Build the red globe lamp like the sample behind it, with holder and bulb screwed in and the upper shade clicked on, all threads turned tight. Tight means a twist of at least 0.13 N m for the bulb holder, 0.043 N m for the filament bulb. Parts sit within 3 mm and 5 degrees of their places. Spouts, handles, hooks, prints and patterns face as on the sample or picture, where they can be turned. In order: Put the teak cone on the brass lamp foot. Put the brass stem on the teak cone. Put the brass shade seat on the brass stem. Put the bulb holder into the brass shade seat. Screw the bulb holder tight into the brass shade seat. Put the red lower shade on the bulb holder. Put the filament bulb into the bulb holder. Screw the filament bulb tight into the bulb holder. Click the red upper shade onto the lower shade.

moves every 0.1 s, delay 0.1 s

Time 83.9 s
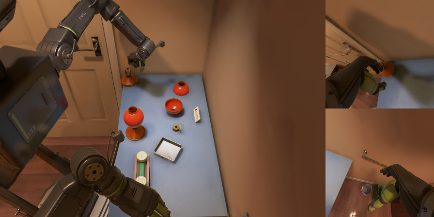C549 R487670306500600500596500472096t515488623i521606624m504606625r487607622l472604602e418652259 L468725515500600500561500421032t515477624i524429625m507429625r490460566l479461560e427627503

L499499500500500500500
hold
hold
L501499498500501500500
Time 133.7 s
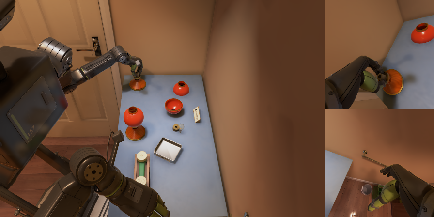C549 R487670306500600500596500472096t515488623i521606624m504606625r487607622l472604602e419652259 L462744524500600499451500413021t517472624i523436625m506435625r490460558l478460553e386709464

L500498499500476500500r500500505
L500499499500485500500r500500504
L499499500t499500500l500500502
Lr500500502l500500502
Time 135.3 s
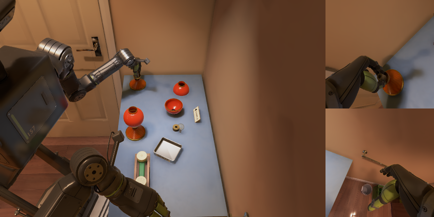C549 R487670306500600500596500472096t515488623i521606624m504606625r487607622l472604602e419652259 L462744525500600500483500401015t515470624i524440625m506439625r490460566l478461559e395714459

L499504500i498511496r500500497l501500497
Lm500510496r500500497
Ll501500498
Lr500500497l500500498
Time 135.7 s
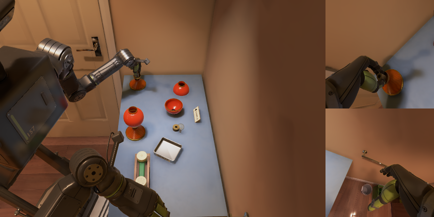C549 R487670306500600500596500472096t515488623i521606624m504606625r487607622l472604602e419652259 L462745524501600500483500401012t515468623i523441625m506440624r490460561l479461555e395714459

Lt503478492m499511495l500500498
L498504500500502500500t504473489i498513495m499513494r500499497l500500498
L498506500500505501500l500499498
L498506500499509501500r500499498
L498507500499511501500
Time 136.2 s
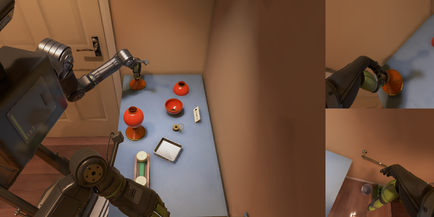C549 R487670306500600500596500472096t515488623i521606624m504606625r487607622l472604602e419652259 L462745524500600500478501403012t515467623i524441625m506440624r490460558l479460552e394713459

L498507500499513500500r499499499l500499499
L498507500499513500500
L498508501499513501500
L498508500499513501500t499474490i497515494r500499499l500499499
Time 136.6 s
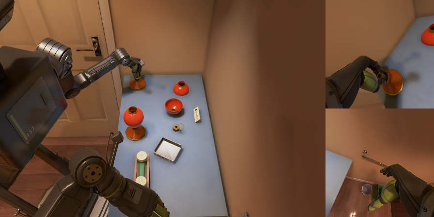C549 R487670306500600500596500472096t515488623i521606624m504606625r487607622l472604602e419652259 L462745525501600500460501408011t519467623i524440625m506441624r490459557l478459551e389712461

L498508500499510501500
L499508500499507501500t496475490m500511495r500498499
L499508500499506501500
L499508500499505501500
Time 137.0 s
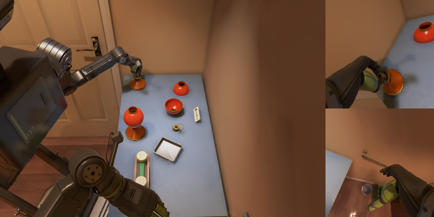C549 R487670306500600500596500472096t515488623i521606624m504606625r487607622l472604602e419652259 L462745525501600500449501414011t520466623i522439625m505442624r490457556l478458551e385709464

L499508500500505501500t494475490m500510495
L499508500499505501500
L499508500499505501500t492475490
L498508500499505501500
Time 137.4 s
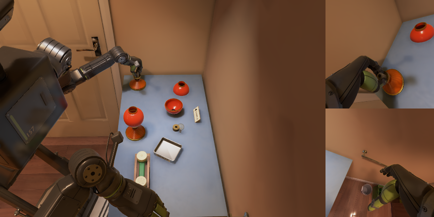C549 R487670305500600500596500472096t515488623i521606624m504606625r487607622l472604602e419652259 L462745525501600500443501418010t521466623i522439625m505442624r490457556l478458551e383708465

L498508500499505501500
L498508500499505501500t490475490
L500500501500499500500
hold
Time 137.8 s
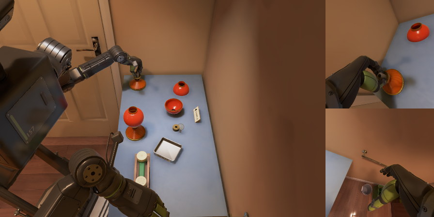C549 R487670306500600500596500472096t515488623i521606624m504606625r487607622l472604602e419652259 L462745525501600500439501421011t520466623i522439625m505442624r490457556l478458551e382707466

Lt490475489
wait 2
L500502500t493482493i499511496m500507497
Lt497495498i500503499m500502499
Lt500501500i500499500m500499500
L500500500t500504500i500497500m500496500
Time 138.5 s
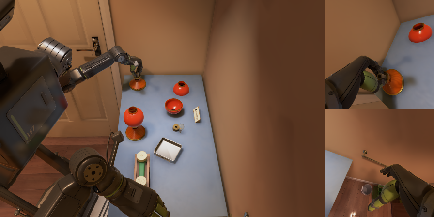C549 R487670306500600500596500472096t515488623i521606624m504606625r487607622l472604602e419652259 L462744525501600500441501419012t518468623i523439625m505442624r490457556l478458551e383708466

L499495500t500506500i500494500m500493500
L500490500t498512501i500488500m501487501r500501502l500501501
L501486499500501500500t497509501i501490500r500502506l501502505
L504487496t497505501i501495500m501493501r500502504l500502504
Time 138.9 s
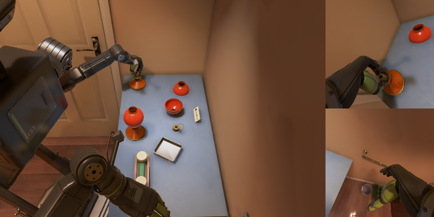C549 R487670306500600500596500472096t515488623i521606624m504606625r487607622l472604602e419652259 L462742525501600500441501419029t518476624i522431625m505432624r490457557l478459551e382707466

L512492488500503500500r500502507l501502506
L521497480500506500500
L529500473500508500500r500501505l501500504
L536501467500509500500r500500502l500500502
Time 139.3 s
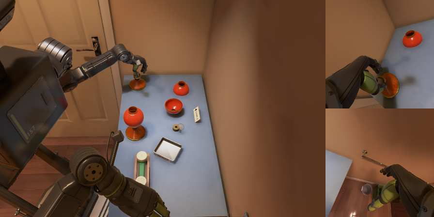C549 R487670306500600500596500472096t515488623i521606624m504606625r487607622l472604602e419652259 L469740519501600500436500423036t516479624i523428625m506428625r490460564l479461558e385707467

L538501465500509500500
L538502463500510500500l500500501
L537502463500510500500t499500500
L537501463499510500500
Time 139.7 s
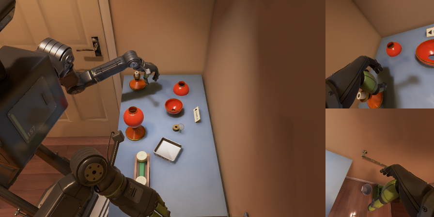C549 R487670306500600500596500472096t515488623i521606624m504606625r487607622l472604602e419652259 L486741504500600500425500433036t516479624i523428625m506428625r490460566l478461559e394710466

L536500463499510500500
L535501461500510500500
L533502461500509499500
L532503462500509499500
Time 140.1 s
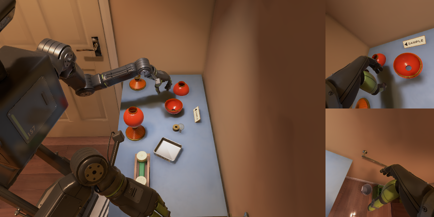C549 R487670306500600500596500472096t515488623i521606624m504606625r487607622l472604602e419652259 L502742488500600500416500445036t515479624i523428625m506428625r490460566l478461560e406711465

L527505467500508500500
L522507473499507500500
L513508482499505500500
L506508490500503499500
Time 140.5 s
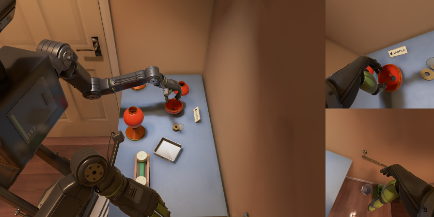C549 R487670306500600500596500472096t515488623i521606624m504606625r487607622l472604602e419652259 L514744474500600500411499455036t515479624i523428625m506428625r490460566l478461560e416712461

hold
hold
L499499500
hold
Li500499500
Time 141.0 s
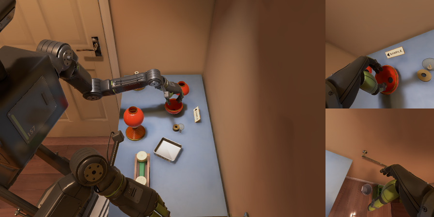C549 R487670306500600500596500472096t515488623i521606624m504606625r487607622l472604602e419652259 L515746473500600500410500456036t515479624i523428625m506428625r490460566l478461560e417713459

Lt500506501i501491500m501496500r500500502
Lt499525500i500471497m500481500r499498516l501501505
Lt499543493i499457491m499463495r497475542l499493529
Lt501549482i497454483m498455488r495435545l494460545
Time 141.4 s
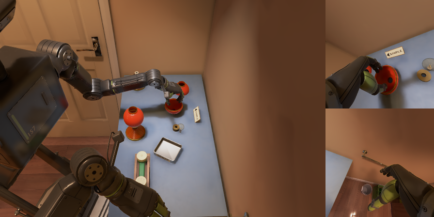C549 R487670306500600500596500472096t515488623i521606624m504606625r487607622l472604602e419652259 L515746473500600500410500456050t515486625i524418625m506423625r490460569l479461561e417713459

Lt500535482m498462485r497412522l488422526
Lt500518488i498484490r500431498l490424500
Lt500509492m499488492r502466489l495453482
Li500497498r501490494l501483485
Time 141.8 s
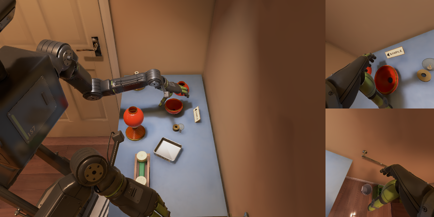C549 R487670306500600500596500472096t515488623i521606624m504606625r487607622l472604602e419652259 L515746473500600500410500456096t514534609i521373609m504375612r486379610l469393600e417713459

L499499500t501497503i500506505m500505505r500505505l504506505
L500503498t500488509i500512510m500511510r500512510l504508508
L500508497i500512510m500512510r500512510
L500511497t500489508i500513509m500513509r500513509l501510508
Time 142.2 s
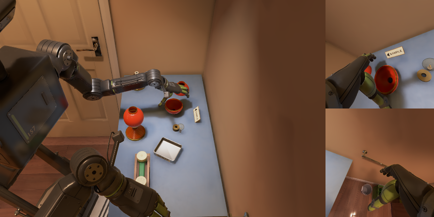C549 R487670306500600500596500472096t515488623i521606624m504606625r487607622l472604602e419652259 L515747473500600500410500456096t515532610i521376612m504375614r487375610l471385594e417713459

L500510499t500494504i500514508m500513508r500513508l500511507
L500507500t500496502i500514507m500513506r500513506l500510507
L499504500t500497502i500513505m500513504r500513503l500510506
L499501500t500495502i500511502m500512501r500512501l500505503
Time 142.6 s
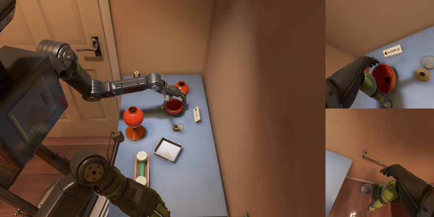C549 R487670306500600500596500472096t515488623i521606624m504606625r487607622l472604602e419652259 L515752472500600500410500456096t515521618i521392623m504391624r487392621l472397603e416713458

L499500500t500493504i500508501m500512500r500512500l501505503
Lt500492504i500505500m500504500r500505500
Lt500489504i500505500m500505500r500504500l500503501
Lt500488503l500502501
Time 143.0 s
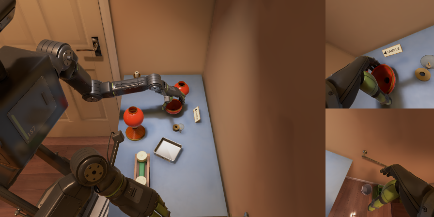C549 R487670306500600500596500472096t515488623i521606624m504606625r487607622l472604602e419652259 L515752472500600500410500456095t515515622i521404625m504405625r487406622l472403606e416713458

Lt500498500i500501500m500500499r500504500l500504502
Lt500495501i500505501m500502500
Lt500489503i500509501m500504500
Lt500484503i500510501m500505500
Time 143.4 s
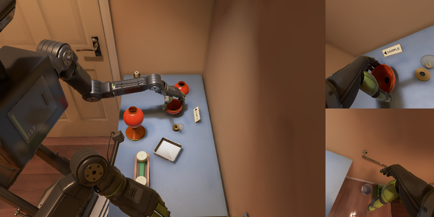C549 R487670306500600500596500472096t515488623i521606624m504606625r487607622l472604602e419652259 L515753472500600500410500456091t515511623i521405625m504405625r487409622l472407608e416713458

Lt500484503
Lt500480504i499513501m500509500r500505500l500504501
Lt500481504
L499498500r500502500
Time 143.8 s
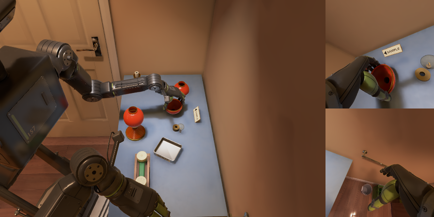C549 R487670306500600500596500472096t515488623i521606624m504606625r487607622l472604602e419652259 L515752472500600500410500456088t515510624i521407625m504406625r487410622l473410609e416713458

L499494500i500512500r500501500
L498490501
L494486506500500500500
L488484512
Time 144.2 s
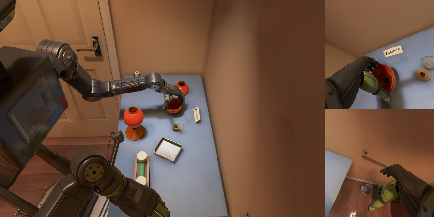C549 R487670306500600500596500472096t515488623i521606624m504606625r487607622l472604602e419652259 L515750473500600500410500456088t515511623i521408625m504407625r487411622l472412609e416713458

L480480521500499500500
L472478529500498500500
L469477533500498500500
L468476535500498500500
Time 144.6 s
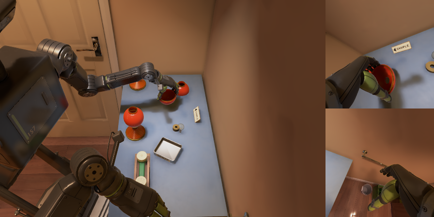C549 R487670306500600500596500472096t515488623i521606624m504606625r487607622l472604602e419652259 L505742483500600500411500455088t515511623i521408625m504407625r487411622l472412609e410712464

L467476534500498501500
L466475534500498501500
L466476533500498500500
L465477533500497500500
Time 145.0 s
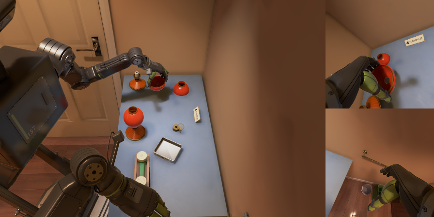C549 R487670306500600500596500472096t515488623i521606624m504606625r487607622l472604602e419652259 L491732498500600500412500452088t515511623i521408625m504407625r487411622l472412609e399707471

L464479534
L464482535500498500500
L464487535500498500500
L464492535500498501500
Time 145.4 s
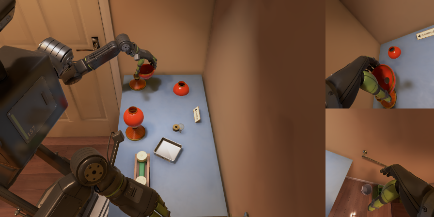C549 R487670306500600500596500472096t515488623i521606624m504606625r487607622l472604602e419652259 L478725511501600499414500450088t515511623i521408625m504407625r487411622l472412609e389703476

L469499530501498501500
L476504524501498500500t499481504i499511501m501507500r501501500
L485507513
L494508505
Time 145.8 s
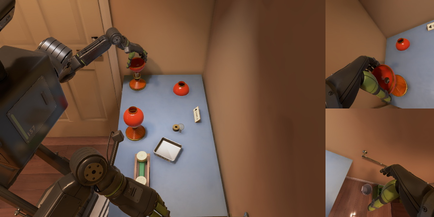C549 R487670306500600500596500472096t515488623i521606624m504606625r487607622l472604602e419652259 L464725525500600500415500447088t515511623i521407625m504407625r487411622l472412609e381700476

L498505501
hold
hold
hold
L500500498500500501500
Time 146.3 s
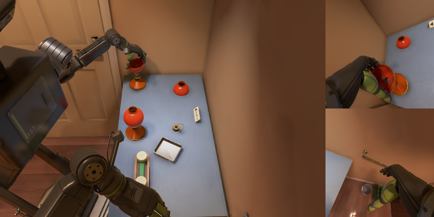C549 R487670306500600500596500472096t515488623i521606624m504606625r487607622l472604602e419652259 L463727526500600500415500447088t515511623i521407625m504407625r488411622l472412609e380700475

L501500498499500502500
L502500498
L502500498499500501500
L501500498
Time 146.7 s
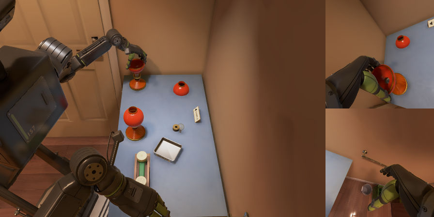C549 R487670306500600500596500472096t515488623i521606624m504606625r487607622l472604602e419652259 L463728525498600499415498447088t515511623i521407625m504407625r488411622l472412609e381700476

L500500499
L499501499t501481504
L499501499
L500500499
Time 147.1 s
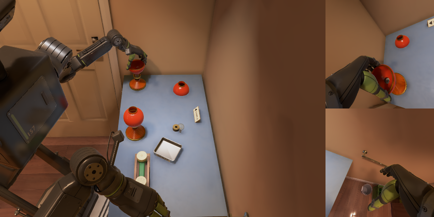C549 R487670306500600500596500472096t515488623i521606624m504606625r487607622l472604602e419652259 L464729525498600498415497447088t515511623i521407625m504407625r488411622l472412609e382700476

L500500499
L499502499
L499503499
L499503499
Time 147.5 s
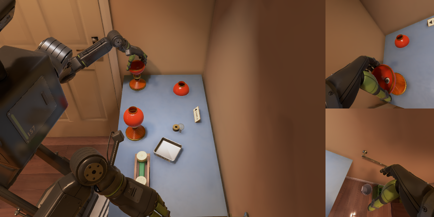C549 R487670306500600500596500472096t515488623i521606624m504606625r487607622l472604602e419652259 L464730525498600498415497447088t516511624i521407625m504407625r488411622l472412609e382701476

L500503499
L500504499
L499504500
L499503500
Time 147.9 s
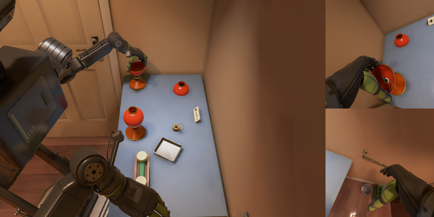C549 R487670306500600500596500472096t515488623i521606624m504606625r487607622l472604602e419652259 L464732525498600498415497447088t515511624i521407625m504407625r488411622l472412609e382701475

L499503499
L499503499
L499503499
L500503499
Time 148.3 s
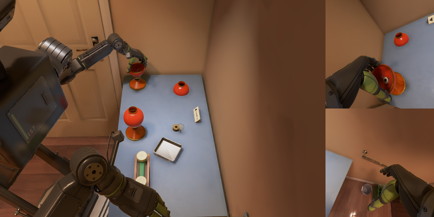C549 R487670306500600500596500472096t515488623i521606624m504606625r487607622l472604602e419652259 L464734525498600498415497447088t516511624i521407625m504407625r488411622l472412609e382702474

L500504499
L499504500
L499504499t499482504r500501500
L499498499
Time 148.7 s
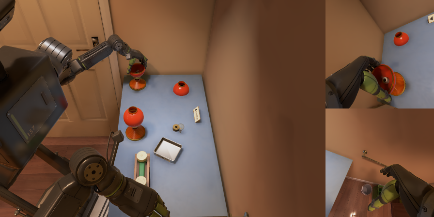C549 R487670306500600500596500472096t515488623i521606624m504606625r487607622l472604602e419652259 L464735525498600498415498447089t515511623i521408625m504407625r488411622l472412609e382702474

hold
L500499500
hold
hold
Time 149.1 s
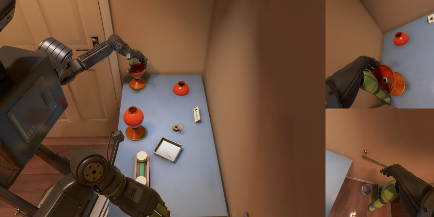C549 R487670306500600500596500472096t515488623i521606624m504606625r487607622l472604602e419652259 L464735525498600498415497447089t514511623i521408625m504407625r488411622l472412609e382702474

hold
Lt500491503i500506500m500503500
L499500499t499500500i500501500m500501500r500500501
Lt500502499i500498500m500498500r500498500l500498500
L499497500t500503499i500495500m500495500r500495500l500496499
L499492500t501507496i500490499m500484498r500483499l500487495
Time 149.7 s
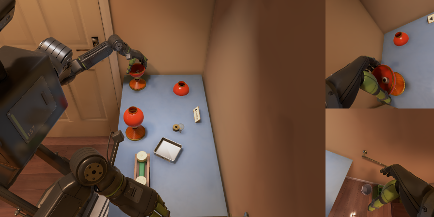C549 R487670306500600500596500472096t515488623i521606624m504606625r487607622l472604602e419652259 L464735525498600498415497447091t514513623i521407625m504407625r488411622l472412609e382702474

L500487499t499512493i500481495m500480496r500479497l501483492
L502487496500501500500t500507496i500485495m500485496r500482496
L505488491500503500500t500500499r500490496
L512492480499507500500t503497502m500499499l500496497
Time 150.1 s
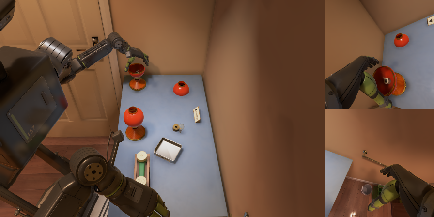C549 R487670306500600500596500472096t515488623i521606624m504606625r487607622l472604602e419652259 L464732524498600498415497447096t514523617i521390622m504388622r488390620l473396602e382701475

L521494469499512500500t502497502l499496497
L527496461500515500500t500499501
L530498455500516500500t501500500
L530500454500516500500t499500499l499497498
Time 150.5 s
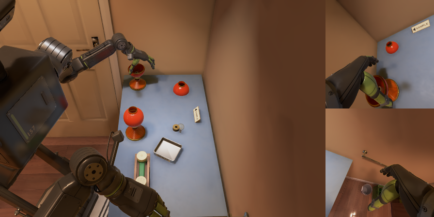C549 R487670306500600500596500472096t515488623i521606624m504606625r487607622l472604602e419652259 L473729513497600498408497461096t516519620i521387620m504387621r487386618l473395601e385701476

L530501454500517499500
L530504454500517499500t499500500
L530506454500517499500l499496497
L530508455499517499500
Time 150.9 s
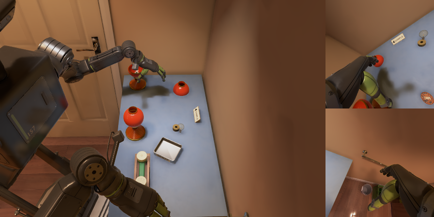C549 R487670306500600500596500472096t515488623i521606624m504606625r487607622l472604602e419652259 L485730495497600499402497483096t516519619i521387620m504387621r487386618l473394601e392702477

L529509455499517499500
L529510455499517499500
L528511456500517499500
L528511455500517499500
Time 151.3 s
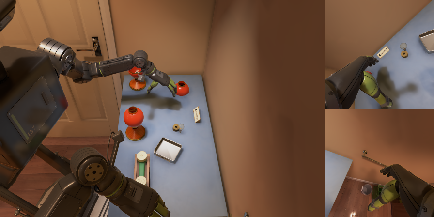C549 R487670306500600500596500472096t515488623i521606624m504606625r487607622l472604602e419652259 L500735473498600500401498512096t515519619i521387620m504387621r487386618l473393601e404703477

L527511454499517499500e531505488
L527510454499517499500
L526510455499516499500
L522509461499514499500
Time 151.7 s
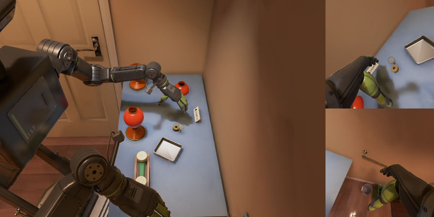C549 R487670306500600500596500472096t515488623i521606624m504606625r487607622l472604602e419652259 L513740454498600500407498537096t515519619i521387620m504387621r487386618l473393601e418705473

L518508467499512499500
L512507477500509499500
L507506487500505499500
L502503494
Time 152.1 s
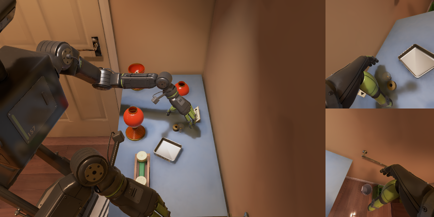C549 R487670306500600500596500472096t515488623i521606624m504606625r487607622l472604602e419652259 L521744439499600500415499553096t515519619i521387620m504387621r487386618l473393601e429705468

hold
L499499500
hold
hold
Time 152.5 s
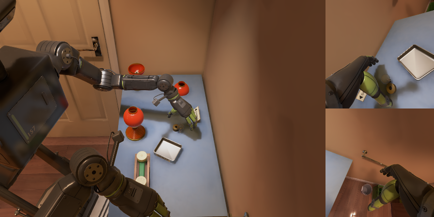C549 R487670306500600500596500472096t515488623i521606624m504606625r487607622l472604602e418652259 L522745438500600500416500554096t515519619i521387620m504387621r487386618l473393601e429705467

Lt500499500i500501500r500502501
Lt500497501i501503502m501502501r500522503l500506503
Lt500495503i502505504m501505503r500555492l502537506
Lt500493504i502506504m502506504r502569461l505563486
Lt500495503m502505503r502549450l505558461
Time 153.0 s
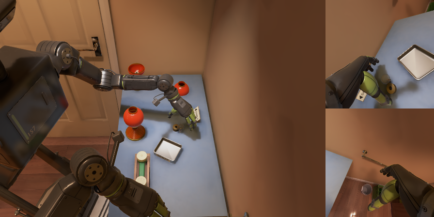C549 R487670306500600500596500472096t515488623i521606624m504606625r487607622l472604602e418652259 L522745438500600500416500554096t515516621i523390623m505390623r487424617l474416609e429705467

Lt500497501m501503501r502521461l501531454
Ll502506471
Lr501501493l502499490
Lr500500495l501499496
